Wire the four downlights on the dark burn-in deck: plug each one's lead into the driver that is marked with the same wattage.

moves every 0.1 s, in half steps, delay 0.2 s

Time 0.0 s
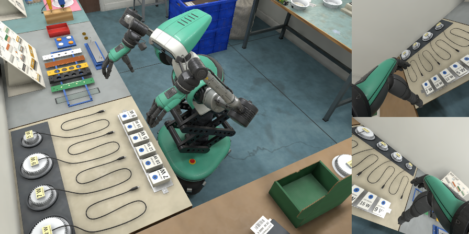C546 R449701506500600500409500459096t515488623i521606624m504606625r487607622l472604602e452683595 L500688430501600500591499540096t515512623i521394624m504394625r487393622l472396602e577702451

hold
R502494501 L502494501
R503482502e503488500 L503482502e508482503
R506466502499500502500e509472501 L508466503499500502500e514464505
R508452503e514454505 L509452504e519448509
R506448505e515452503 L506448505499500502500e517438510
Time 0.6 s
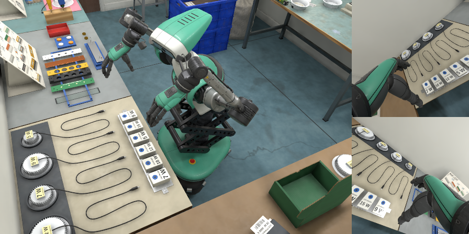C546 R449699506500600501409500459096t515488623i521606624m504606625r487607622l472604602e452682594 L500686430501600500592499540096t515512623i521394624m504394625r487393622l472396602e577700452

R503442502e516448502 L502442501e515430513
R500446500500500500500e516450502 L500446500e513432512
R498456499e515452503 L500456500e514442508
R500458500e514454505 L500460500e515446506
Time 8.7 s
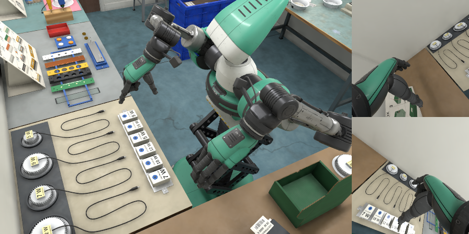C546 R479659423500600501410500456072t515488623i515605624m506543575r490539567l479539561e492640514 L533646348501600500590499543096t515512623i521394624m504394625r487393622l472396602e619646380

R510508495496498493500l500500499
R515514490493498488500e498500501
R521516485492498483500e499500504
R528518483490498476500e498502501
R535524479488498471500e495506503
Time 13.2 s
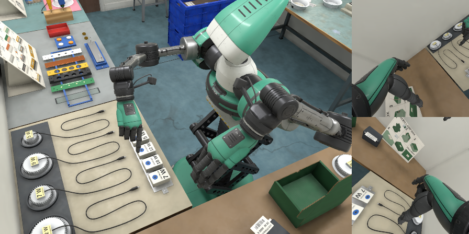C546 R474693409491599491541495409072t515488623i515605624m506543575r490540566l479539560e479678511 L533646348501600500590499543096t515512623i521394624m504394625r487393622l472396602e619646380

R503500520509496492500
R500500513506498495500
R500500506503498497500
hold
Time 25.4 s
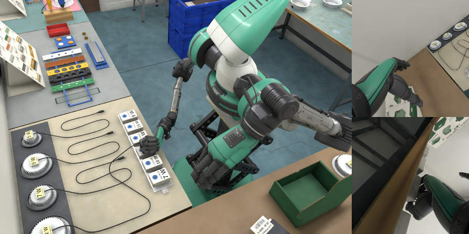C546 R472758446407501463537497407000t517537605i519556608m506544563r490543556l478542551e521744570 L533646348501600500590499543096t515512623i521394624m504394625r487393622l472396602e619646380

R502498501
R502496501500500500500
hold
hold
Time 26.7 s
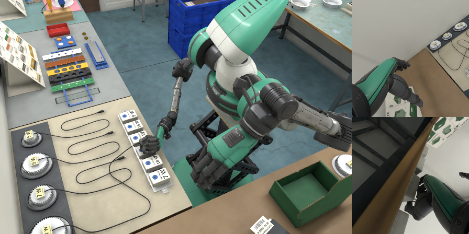C546 R473758446407502463537497407003t518533606i518559607m506544563r490543556l478542551e521744570 L533646348501600500590499543096t515512623i521394624m504394625r487393622l472396602e619646380

R528426517m500499507r500499503l501498503
R490418528m500500505r500497504l501499504
R452430542502502499500m500501504r500498504l501499504
R433456551504506493500l500501503
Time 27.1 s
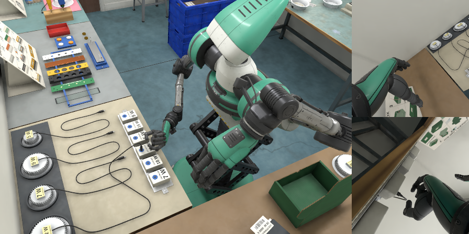C546 R480749449407500463537499407014t517526606i517567607m506543570r490541561l478540555e521741574 L533646348501600500590499543096t515512623i521394624m504394625r487393622l472396602e619646380

R435478550505512485500l500500502
R446492541507518477500r500501501
R456496531508524471500r500501501
R464496525508524467500r500501501e462476493
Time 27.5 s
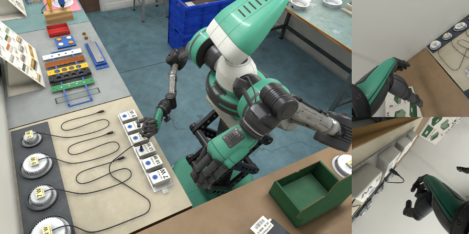C546 R469739458406506466534500406014t518526606i517568607m506544574r490539565l478539559e513731582 L533646348501600500590499543096t515512623i521394624m504394625r487393622l472396602e619646380

R466498523506524464500
R468498524506522464500
R469496522504520464500
R469494522502518463500
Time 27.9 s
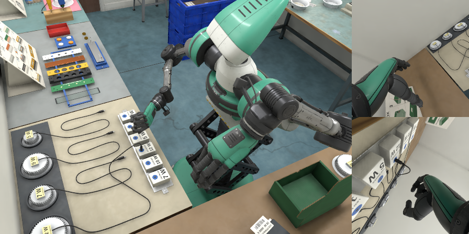C546 R461739464405525480521500402014t517526606i517568607m506544574r490540566l478539560e505726581 L533646348501600500590499543096t515512623i521394624m504394625r487393622l472396602e619646380

R467496521501516461500
R466498523502512459500
R464496525502508459500
R464496525500504458500
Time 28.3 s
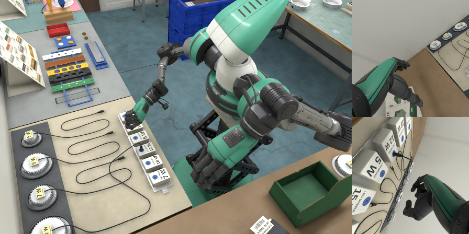C546 R454740469415552494507500400014t517526606i517568607m506544574r490540566l478539560e500722579 L533646348501600500590499543096t515512623i521394624m504394625r487393622l472396602e619646380

R464498525500500458500
R465500527500494458500
R465502525502490459500
R465506525502488459500
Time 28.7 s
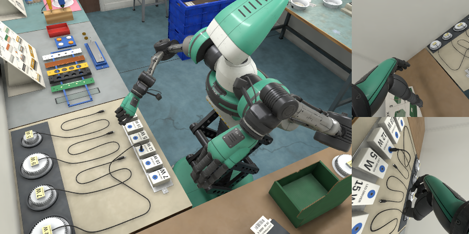C546 R447741474432574498503500400014t517526606i517568607m506544574r490540566l478539560e496715580 L533646348501600500590499543096t515512623i521394624m504394625r487393622l472396602e619646380

R469510522501484461500
R471514521503482461500
R472518519504480464500
R474524517506478464500
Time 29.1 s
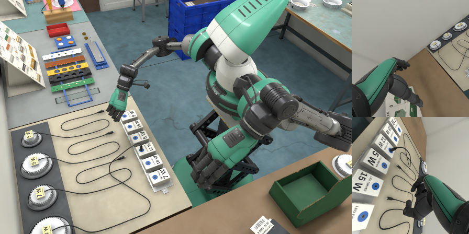C546 R441742479455589495512501401014t517526606i517568607m506544574r490540566l478539560e493711580 L533646348501600500590499543096t515512623i521394624m504394625r487393622l472396602e619646380

R477530516506476466500
R480536513508476467500
R483540509509476469500
R488550505510478474500
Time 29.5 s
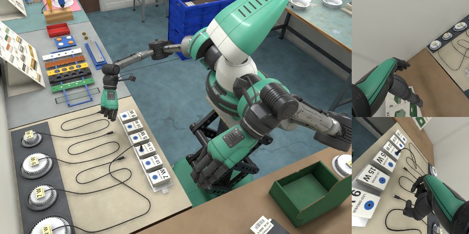C546 R436748482479598494528500404014t517526606i517568607m506544574r490540566l478539560e488712572 L533646348501600500590499543096t515512623i521394624m504394625r487393622l472396602e619646380

R491560503508482479500
R495564503
R499556502503498497500
R501536502
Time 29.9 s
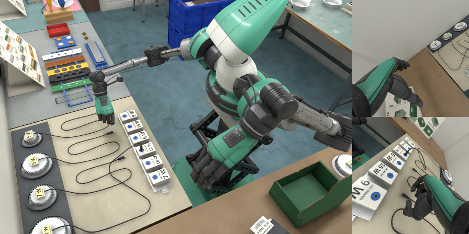C546 R434758483499600499542499409014t517526606i517568607m506544574r490540566l478539560e484714559 L533646348501600500590499543096t515512623i521394624m504394625r487393622l472396602e619646380

hold
hold
hold
R495502482
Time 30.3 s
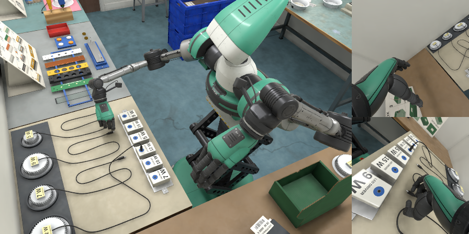C546 R434766484500600500543500410014t517526606i517568607m506544574r490540566l478539560e484716557 L533646348501600500590499543096t515512623i521394624m504394625r487393622l472396602e619646380

R492510464
R492522458499500502500
R493534467
R495534482
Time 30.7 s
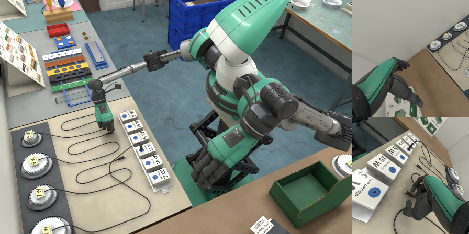C546 R433766480500600500543500410014t517526606i517568607m506544574r490540566l478539560e483716553 L533646349501600500590499543096t515512623i521394624m504394625r487393622l472396602e619646380

R498528493
R500516500
hold
hold
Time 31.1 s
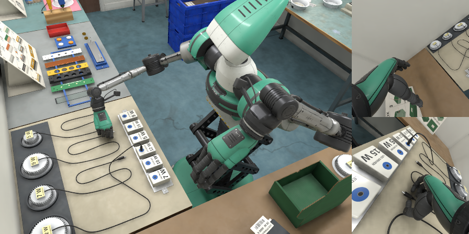C546 R432773476500600500543500410014t517526606i517568607m506544574r490540566l478539560e483718548 L533646348501600500590499543096t515512623i521394624m504394625r487393622l472396602e619646380

hold
R501500504t500505500i500496501
hold
R501500504i500496501
Rt500502500i500495500
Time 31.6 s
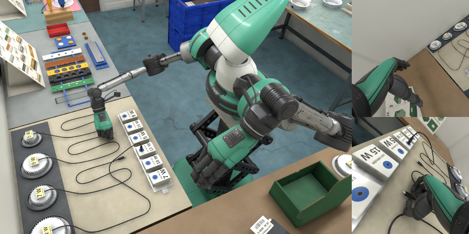C546 R432773476499600500543500410013t517527606i517567607m506544574r490540566l478539560e483718548 L533646348501600500590499543096t515512623i521394624m504394625r487393622l472396602e619646380

Ri501495500
R500500500t500502500i501495500
Rt500503500i500495500
Rt500503500i500496501
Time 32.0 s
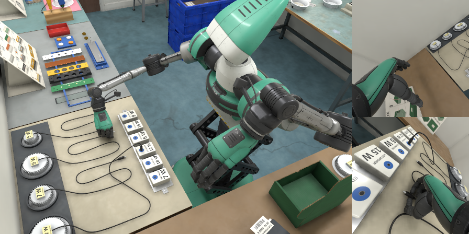C546 R432773476499600500543500410006t517532606i518561607m506544574r490540566l478539560e483718549 L533646348501600500590499543096t515512623i521394624m504394625r487393622l472396602e619646380

Ri500500501
Rt501506496i501493496m500500499r500500499l501500499
Rt502514491i503486490m500500497r500500497l501500497
R500498500t503520487i505481486
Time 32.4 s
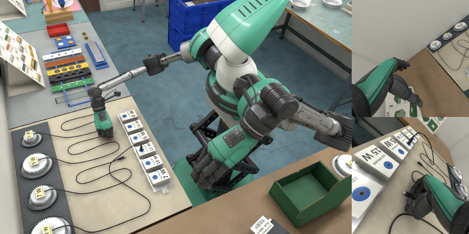C546 R432773476499600500543500410002t517534607i518557608m506544574r490540566l478539560e483718549 L533646348501600500590499543096t515512623i521394624m504394625r487393622l472396602e619646380

R500480500t502518489m500500497r500500497l501500497
R500462500500502500500t502519490i504481487m500500497r500500497l501501497
R502454501495512509500m500500497e504488543
R505456504492522519500m500500497r500500497l500500498
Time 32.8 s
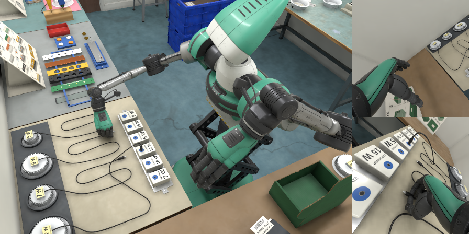C546 R432772476499600500543500410000t518536604i519556607m506544571r490540563l479539557e483718549 L533646348501600500590499543096t515512623i521394624m504394625r487393622l472396602e619646380

R508460507492526527500m500500497r500501497l500500498
R508464507492526529500
R508468507493526529500t503518489i504480486m500500497r500501498l500501498
R508470507494526527500
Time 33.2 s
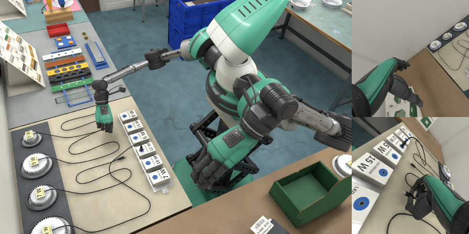C546 R433763477488599497531501405000t517537605i519556607m507544567r490540559l479539554e485716560 L533646348501600500590499543096t515512623i521394624m504394625r487393622l472396602e619646380

R510472507495526530500
R512474510497524530500m500501498r499501499l500501499
R512474510499522533500
R512476510499522533500
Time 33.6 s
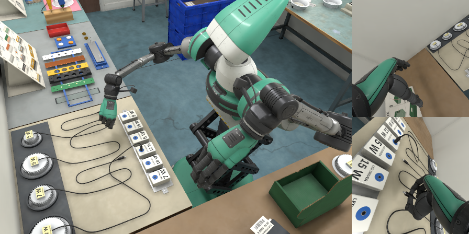C546 R434757478468595496513501401000t517537605i519556608m507544564r490541557l479540552e490715573 L533646348501600500590499543096t515512623i521394624m504394625r487393622l472396602e619646380

R513478512500520535500i504480485r500501499
R514478515502518536500
R516478515504516537500
R516480517506512537500
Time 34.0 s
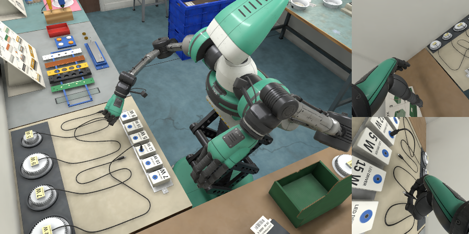C546 R435752480447585501497500400000t517537605i519556608m507545563r490542556l478541551e495713580 L533646348501600500590499543096t515512623i521394624m504394625r487393622l472396602e619646380

R515480519505508539500
R517482522507504540500
R518484524507502540500
R518486524507498542500
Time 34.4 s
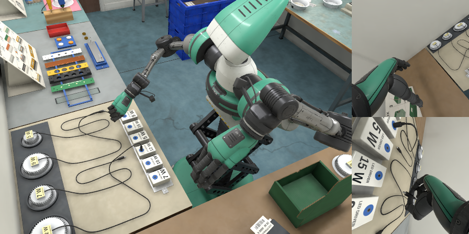C546 R437747484427568508489500401000t517537605i519556608m507545563r490543556l478541551e499713585 L533646348501600500590499543096t515512623i521394624m504394625r487393622l472396602e619646380

R519488527505494541500
R519490528505490539500
R518490530505488539500
R518490530503486538500
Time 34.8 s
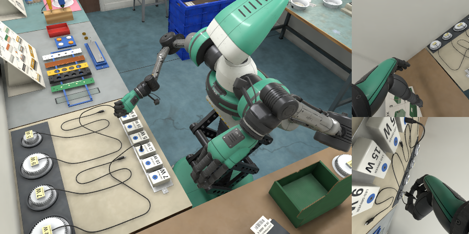C546 R441743489411545509489499401000t517537605i519556608m507545563r490543556l478541551e505712591 L533646348501600500590499543096t515512623i521394624m504394625r487393622l472396602e619646380

R520490533504484537500
R519488535502482536500
R521488535500482535500
R520488533499482531500t503518490i504480484l500501500
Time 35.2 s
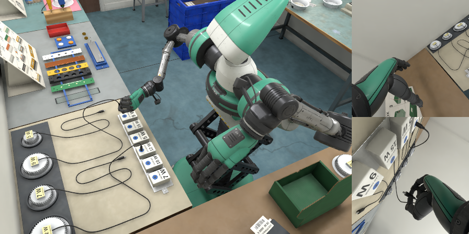C546 R444740496402521501499500400000t517537605i519556608m507545563r490543556l478541551e510704598 L533646348501600500590499543096t515512623i521394624m504394625r487393622l472396602e619646380

R513492520500488521500
R503496509
R499498502
hold
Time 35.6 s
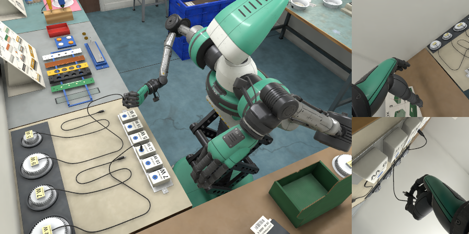C546 R447738502401501490510500401000t517537605i519556608m507545563r490543556l478542551e511692602 L533646348501600500590499543096t515512623i521394624m504394625r487393622l472396602e619646380

hold
hold
hold
hold
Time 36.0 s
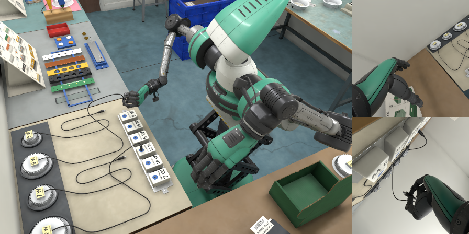C546 R447737502401500490510500401000t517537605i519556608m507545563r490543556l478542551e511692602 L533646348501600500590499543096t515512623i521394624m504394625r487393622l472396602e619646380

hold
R498520493496500499500
R495540488494500498500
R495556488494500498500
R497556491496500499500
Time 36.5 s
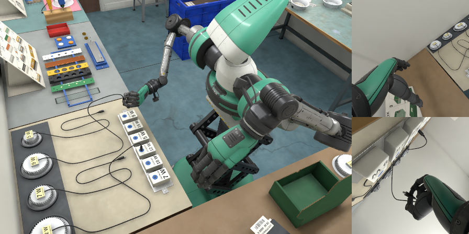C546 R447738501401500490510499401000t517537605i519556608m507545563r490543556l478542551e511694602 L533646348501600500590499543096t515512623i521394624m504394625r487393622l472396602e619646380

R499552496
R501540498
R500522500
hold
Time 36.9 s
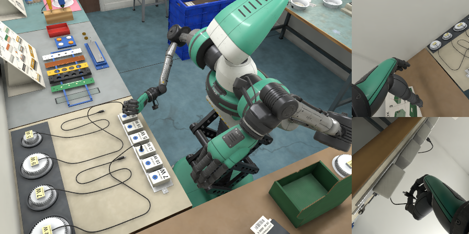C546 R446750499400501490510496401000t517537605i519556608m507545563r490543556l478542551e514707600 L533646348501600500590499543096t515512623i521394624m504394625r487393622l472396602e619646380

Rt504517491
hold
hold
hold
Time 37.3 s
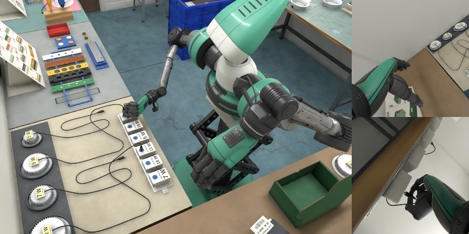C546 R446752499401501490510496401000t517537605i519556608m507545563r490543556l478542551e515709599 L533646348501600500590499543096t515512623i521394624m504394625r487393622l472396602e619646380

hold
R502508501
R502516501
R502518501
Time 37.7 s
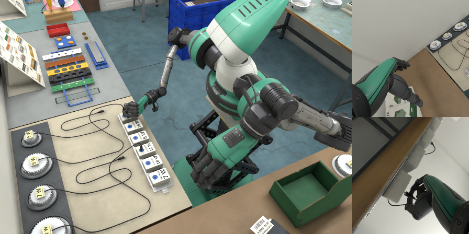C546 R446752499401501490510496401000t518536605i519556608m507545563r490543556l478542551e515709599 L533646348501600500590499543096t515512623i521394624m504394625r487393622l472396602e619646380

R499516502
R499514502
R498514501t502518491i504480483
R499514504
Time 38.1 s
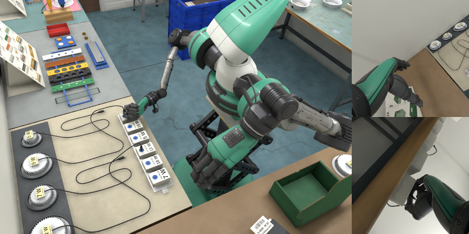C546 R447756499401501490510496401000t518536605i519556608m507545563r490543556l478542551e515711598 L533646348501600500590499543096t515512623i521394624m504394625r487393622l472396602e619646380

R498516506
R498518506
R496520505
R498518506
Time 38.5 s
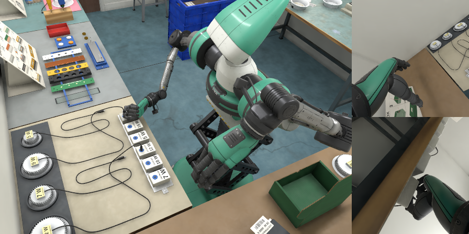C546 R446757499401500490510496401000t517536605i519556608m507545563r490543556l478542551e516713598 L533646348501600500590499543096t515512623i521394624m504394625r487393622l472396602e620646380

hold
hold
hold
R498514506
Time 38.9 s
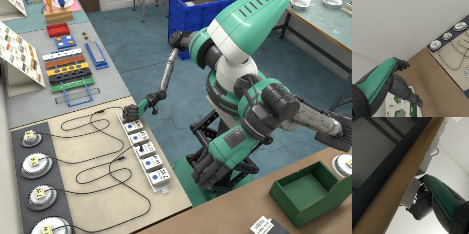C546 R446758500401500490510495401000t516536605i519556608m507545563r490543556l478542551e516714598 L534646348500600500590499543096t515512623i521394624m504394625r487393622l472396602e620646380

R496514507
hold
R494510507500500500500
hold
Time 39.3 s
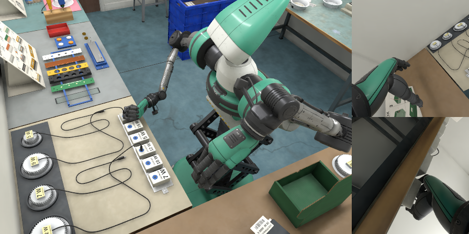C546 R446759500401501490510496401000t517536605i519556608m507545563r490543556l478542551e516714598 L533646348501600500590499543096t515512623i521394624m504394625r487393622l472396602e619646380

Rt505517492i505480483
hold
hold
R497504503
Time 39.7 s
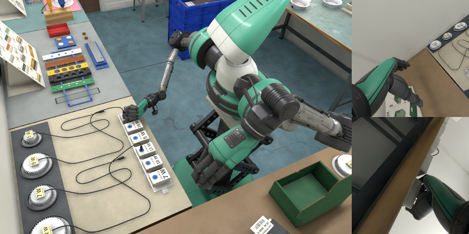C546 R446759500401501490510495401000t517536605i519556607m507545563r490543556l478542551e516714597 L534646348500600500590499543096t515512623i521394624m504394625r487393622l472396602e619646380

R499500502
R500498500
R500496500
hold
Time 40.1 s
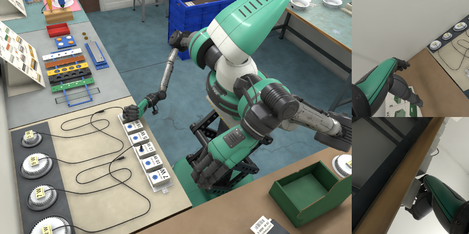C546 R446759500401501490510495401000t518536605i519556607m507545563r490543556l478542551e516713598 L533646348501600500590499543096t515512623i521394624m504394625r487393622l472396602e619646380

hold
R498500501t502514494i504484488
Rt500505498i501494496
Rt500499500i500501500
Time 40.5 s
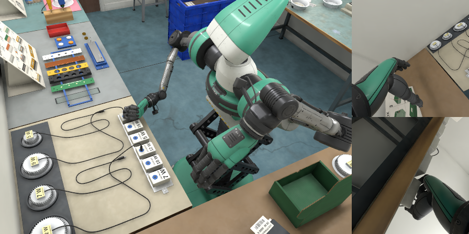C546 R446758500401501490510496401000t519536606i519556607m507545563r490543556l478542551e516713598 L533646348501600500590499543096t515512623i521394624m504394625r487393622l472396602e619646380

R498498499t500499500
R500498500t501498501i500501500
R504496501t501497502i500501500
R522492502506500502500t500494500i499507499m500500502r500499501l500499501
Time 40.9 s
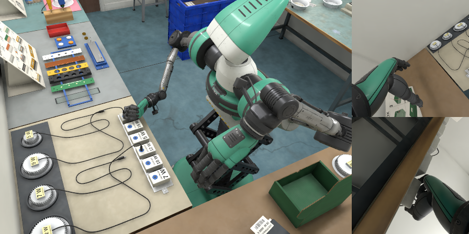C546 R446758500401501490510496401002t518534606i518558608m507545563r490543556l478542551e516713598 L533646348501600500590499543096t515512623i521394624m504394625r487393622l472396602e619646380

R539484501510500503500t499491499i499511499m500499506r500497503l501498504
R545460496t499495500i499509500r500498506l500499503
R534440483t499498500i500504500m500500506r500499504l501498505
R516446446m500500506r500500503l500500503
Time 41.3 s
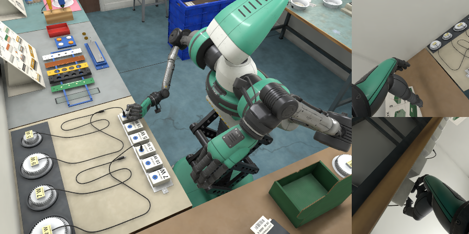C546 R451756500400500490510500400013t518527606i518566607m507544567r490540558l478541553e516711599 L533646348501600500590499543096t515512623i521394624m504394625r487393622l472396602e619646380

R500468415501502498500i500499500r500500502l500500503
R494484413500508485500r500500502l500500502
R495494432500514473500m500500501r500500502
R498496449500516465500r500500502l501500501
